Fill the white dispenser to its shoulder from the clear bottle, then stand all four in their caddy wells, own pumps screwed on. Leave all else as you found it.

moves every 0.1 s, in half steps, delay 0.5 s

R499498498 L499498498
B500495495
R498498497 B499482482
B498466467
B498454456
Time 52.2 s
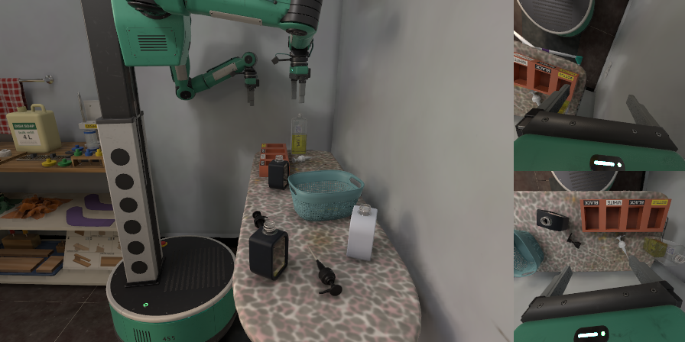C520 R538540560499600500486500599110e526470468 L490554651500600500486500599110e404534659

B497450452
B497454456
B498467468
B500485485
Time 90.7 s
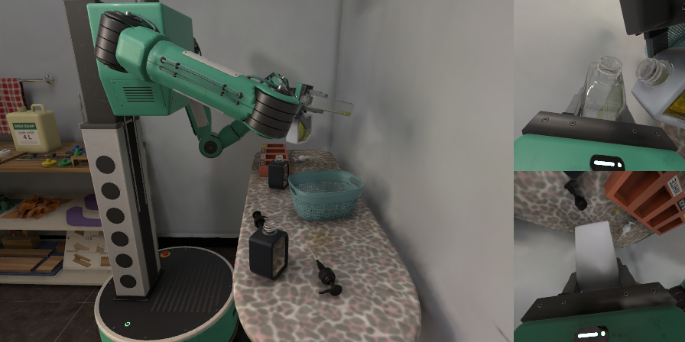C520 R539560535552571548433500574056e506526416 L561538536567510426477597493050e448586568

L509500504491502527500
L511500503487502536500
L511504503486500542500e543486490
L511508503487500543500
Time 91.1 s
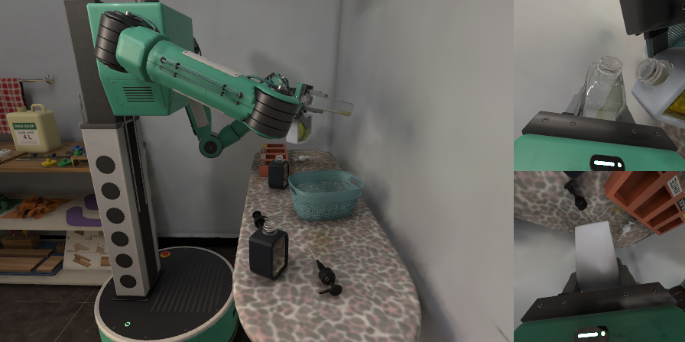C520 R539560535552571548433500574056e506526416 L561538536566510426477597492050e448586568

L512512504485500544500
L513518506485500544500
L513520506485500544500
L515520505487500543500
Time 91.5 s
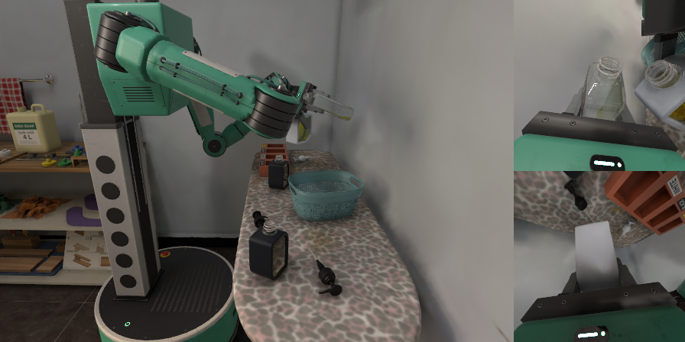C520 R539560535552571548433500574056e506526416 L563539536563517424460590486050e453584568

L515520505487500543500
L515518505485500544500
L512516504485500544500
L512514504485500544500
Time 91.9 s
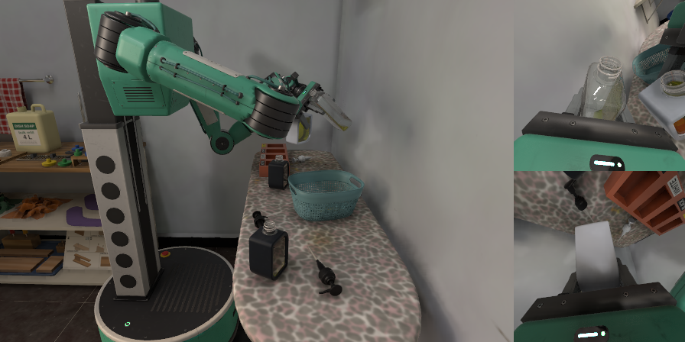C520 R539560535552571548433500574056e506526416 L567543537555529422430567476050e463581567

L509510504487500543500
L508508505487500541500
L507504503491500531500
L503502501494500520500
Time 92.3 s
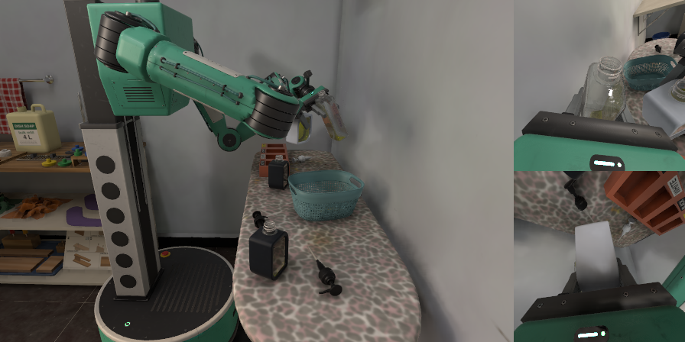C520 R539560535552571548433500574056e506526416 L570547538545536418414542471050e468578567

hold
hold
L497496499500500500500
hold
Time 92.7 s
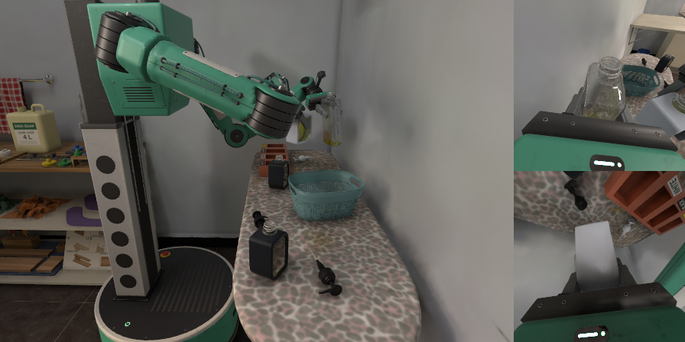C520 R539560535552571548433500574056e506526416 L572550539533540414406510469050e475574567

hold
B498499504
B490495514
R496496500501500497500 B479490530
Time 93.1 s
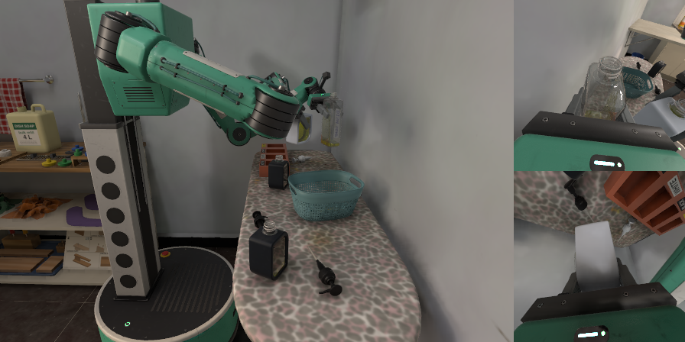C520 R539560535552571548433500574056e506526416 L573550540529540413405500468050e477573567

B469484545
R489492497 B461480557
B455476566
B452474572
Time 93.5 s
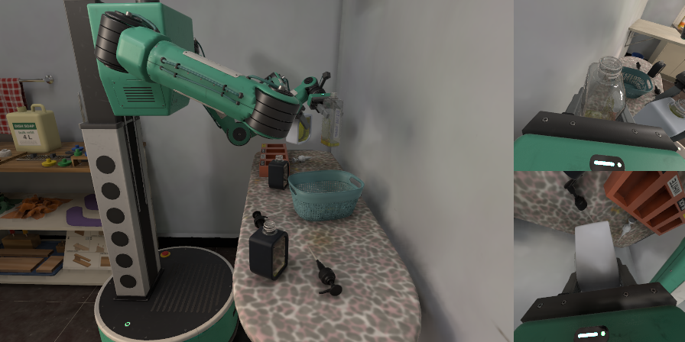C520 R539560536551571548432500573056e506526417 L573550541529540413405500468050e475573568

B452474573
L501498497 B454475570
B458478564
B464482553
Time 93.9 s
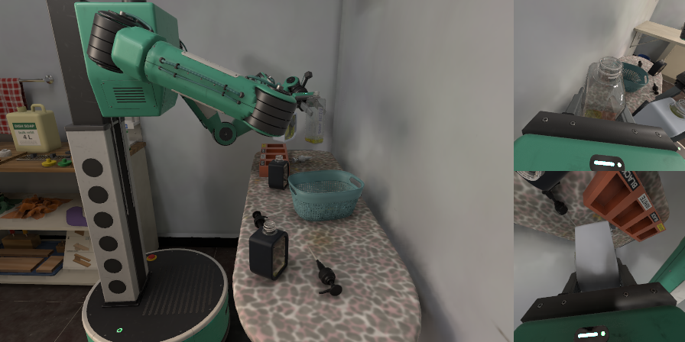C520 R519560548545570555423500563056e503526427 L552550557541540418411500455050e449573570

B473486540
B483491525
hold
hold
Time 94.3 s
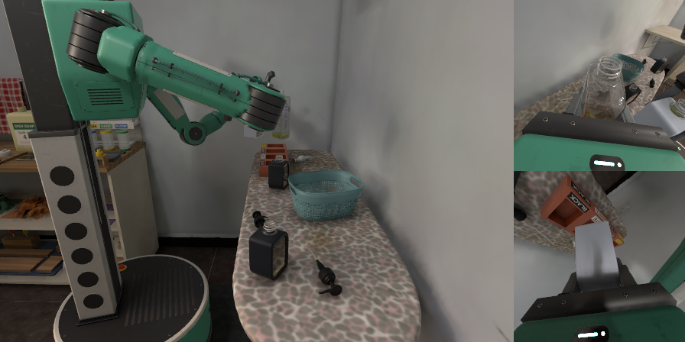C520 R489560561533571563411500546056e499526439 L519550577557540429422500437050e417573568

hold
hold
hold
hold
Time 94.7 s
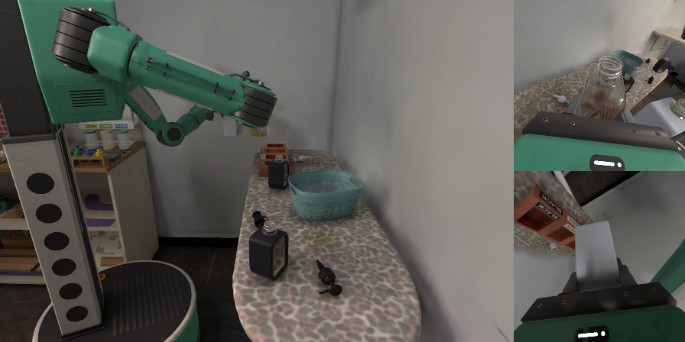C520 R473560564526570566407500537056e496526443 L502550583564540435429500430050e404573566

hold
hold
L499496498
hold
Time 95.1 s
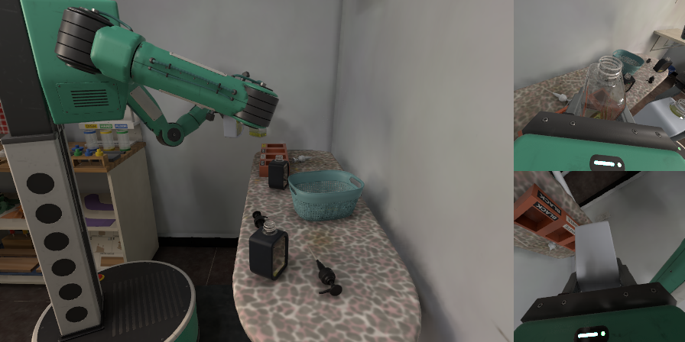C520 R474560565526571566407500537056e496526443 L503550584564540435429500430050e404573566

hold
hold
L497490507500492500500
L496482521500484500500
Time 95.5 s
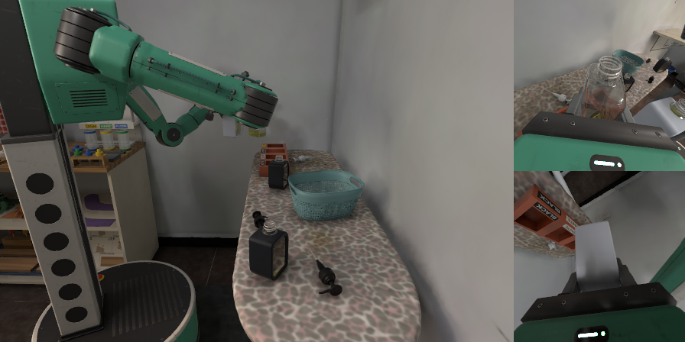C520 R474560564526571566407500537056e496526443 L502550583564540435429500430050e404573566

L493478542502472499500
L489480563502460499500
L487490583500452500500
L485504594500450500500
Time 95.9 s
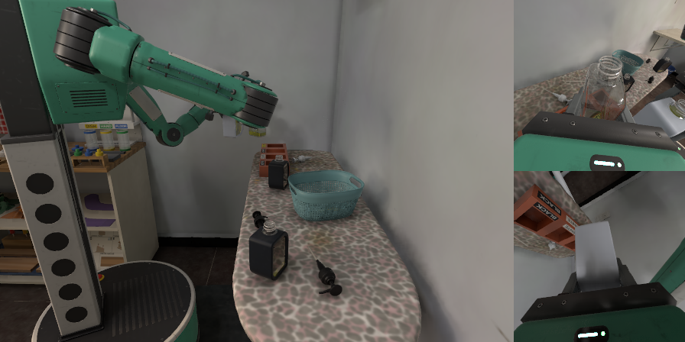C520 R474560564526571566407500537056e496526443 L502550583564540435429500429050e404573566

L483522595500450500500
L482538590500452500500
L485554575500456500500
L487562555500464500500
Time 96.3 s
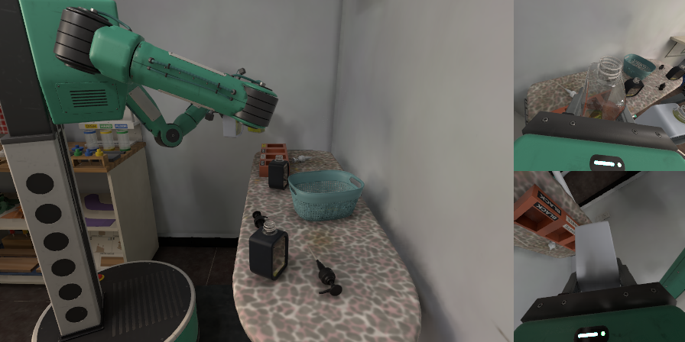C520 R474560564526571566407500537056e496526443 L501546592576541449444501417050e402574565

L492556533500474500500
L496540516500486500500
L498520504500494500500
L497504499
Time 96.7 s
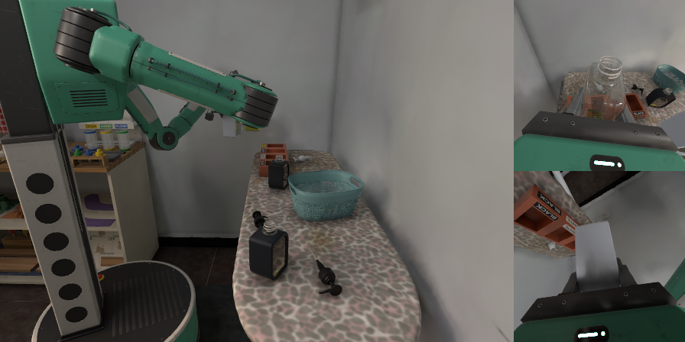C520 R474560564526571566407500537056e496526443 L498552614590540481479500402050e396578561

hold
hold
hold
hold
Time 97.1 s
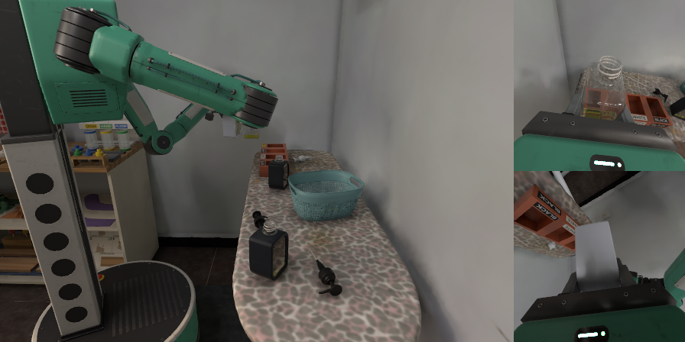C520 R474560564526571566407500537056e496526443 L496563621591540496495500400050e393580556

hold
hold
hold
hold
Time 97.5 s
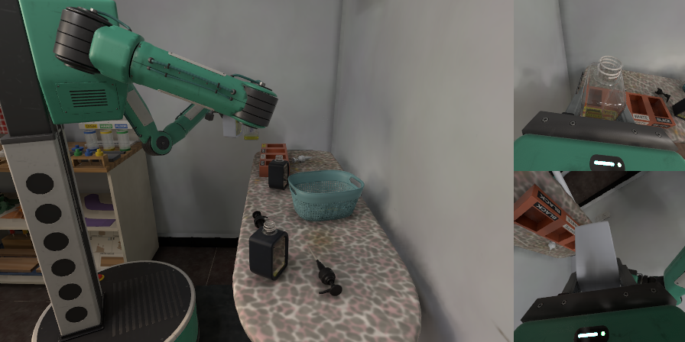C520 R474560564526571566407500537056e496526443 L496563621592540496496500400050e393580556

L509498499
L521500499497500502500
L540504501494500506500
L555508502493500507500
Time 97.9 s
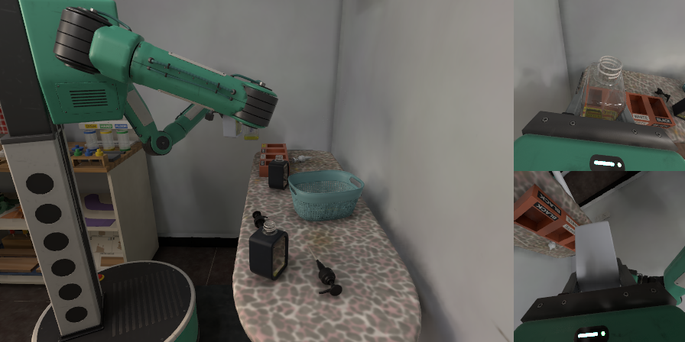C520 R474560564526571566407500537056e496526443 L496563621592540496496500400050e393580556

L563508504493500507500
L568508503493500507500
L569506502491498508500
L568506503491498508500
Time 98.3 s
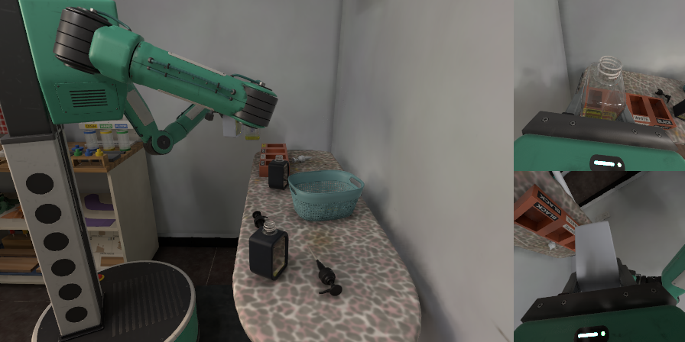C520 R474560564526571566407500537056e496526443 L499563621591541495496498400050e396579557

L565506503491500508500
L559506501493500507500
L543504502494500506500
L526500500
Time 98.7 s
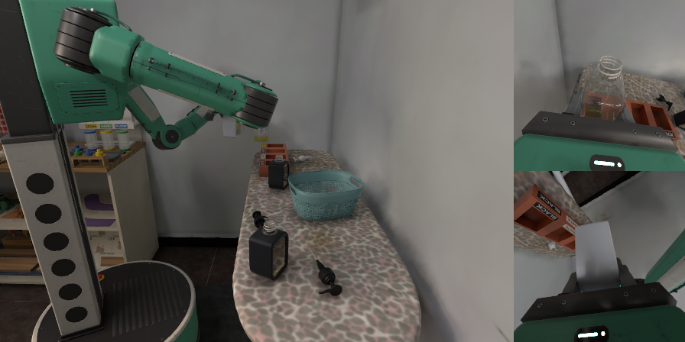C520 R474560564526571566407500537056e496526443 L514566622589545492495492400050e407573562

L512498500
hold
hold
hold
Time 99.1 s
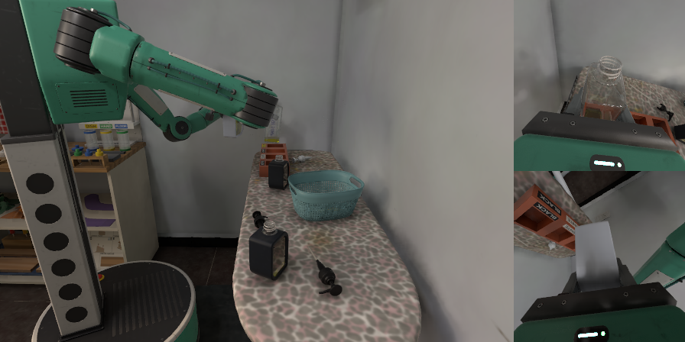C520 R474560564526571566407500537056e496526443 L527568623586550490496486401050e415565566

hold
L499500498499498503500
L499506498
L499508498
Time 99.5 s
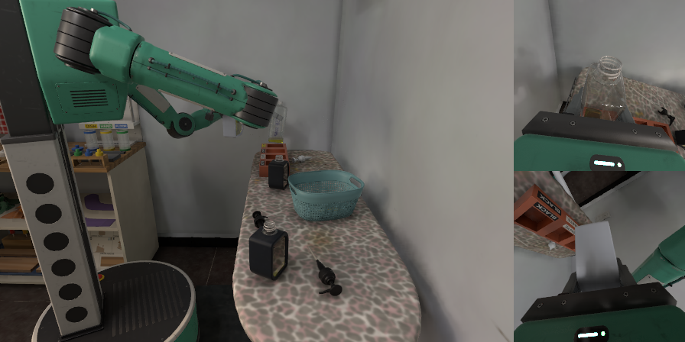C520 R474560564526571566407500537056e496526443 L530568623586550489496485401050e416564567

L499510498
L499508498
L502504499
L505500501
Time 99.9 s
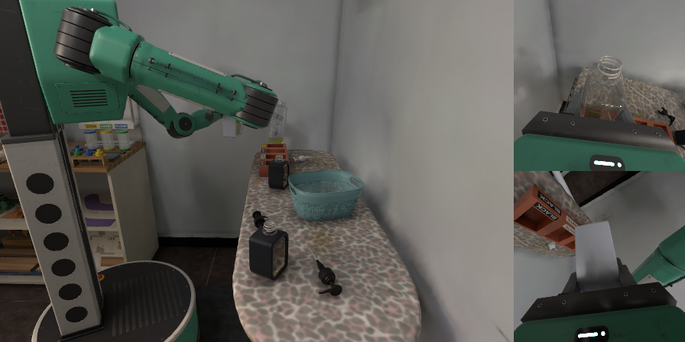C520 R474560564526571566407500537056e496526443 L530568623585551489497484401050e417564567

L504500500502500499500
L498500497505500497500
L493502493507500493500
L493502493507500493500
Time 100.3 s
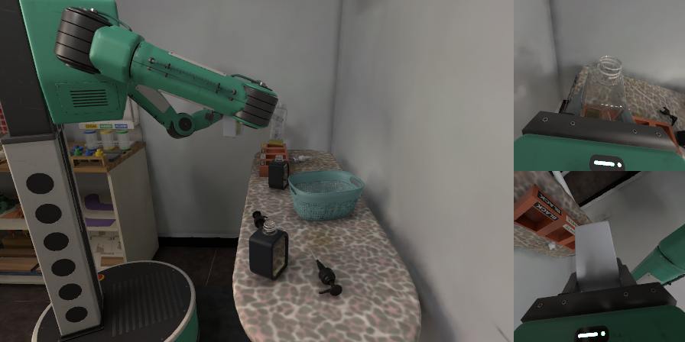C520 R474560564526571566407500537056e496526443 L530571623585551490497484401050e416564566

L492504491507500493500
R499498498 L492504491507500493500
L494506490507500493500
L494508490507500496500
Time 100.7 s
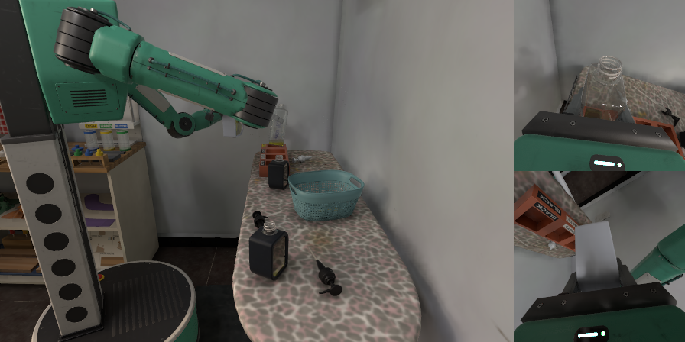C520 R474560564526571566407500537056e496526443 L531572623585551490497486401050e416564566

L495510491507500496500
L495512491507500496500
L495512491505500497500
L495504491504500495500
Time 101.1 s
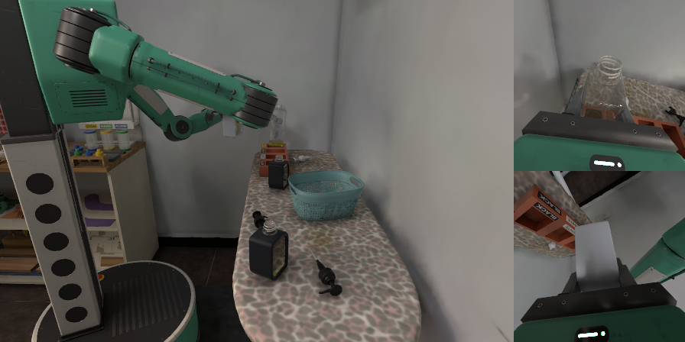C520 R474560564526570566407500537056e496526443 L529572622588547493497491400050e414567564

L492502491504500495500
L493506493
L495506496502500499500
L496508498502500499500
